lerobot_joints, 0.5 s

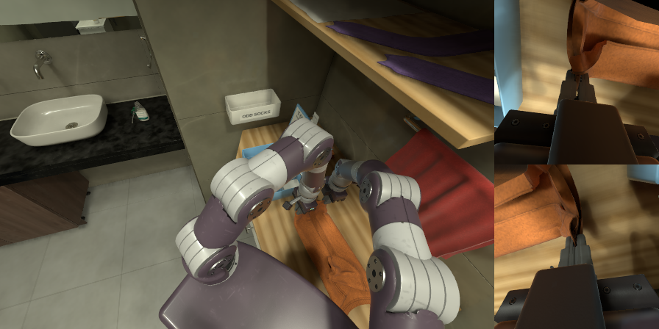R joints -22 61 18 60 0 42 -113, 533 -3 927, 0 0 -100, 70 71 0, 4. L joints -18 38 34 90 0 18 -17, 426 74 926, 1 0 -100, -58 -82 0, 8. Torso joints 832. Base. Head 35 52. Camera 5 43 1701, 50 35 -79, 57 -82 0
{"right_j1.pos": -21.6, "right_j2.pos": 60.6, "right_j3.pos": 18.0, "right_j4.pos": 59.8, "right_j5.pos": -0.2, "right_j6.pos": 41.5, "right_j7.pos": -113.5, "right_grip.pos": 4, "left_j1.pos": -17.6, "left_j2.pos": 38.4, "left_j3.pos": 33.6, "left_j4.pos": 89.6, "left_j5.pos": -0.4, "left_j6.pos": 17.7, "left_j7.pos": -17.2, "left_grip.pos": 8, "t1.pos": 832.3, "forward.pos": 0.0, "left.pos": 0.0, "turn_left.pos": 0.0, "pan.pos": 34.9, "tilt.pos": 52.1}

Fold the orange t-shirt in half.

{"right_j1.pos": -20.1, "right_j2.pos": 50.4, "right_j3.pos": 20.4, "right_j4.pos": 68.5, "right_j5.pos": -0.4, "right_j6.pos": 41.0, "right_j7.pos": -119.1, "right_grip.pos": 2, "left_j1.pos": -21.2, "left_j2.pos": 29.9, "left_j3.pos": 34.6, "left_j4.pos": 93.2, "left_j5.pos": -0.1, "left_j6.pos": 21.8, "left_j7.pos": -14.0, "left_grip.pos": 8, "t1.pos": 826.7, "forward.pos": 0.0, "left.pos": 0.1, "turn_left.pos": 0.0, "pan.pos": 34.9, "tilt.pos": 52.1}
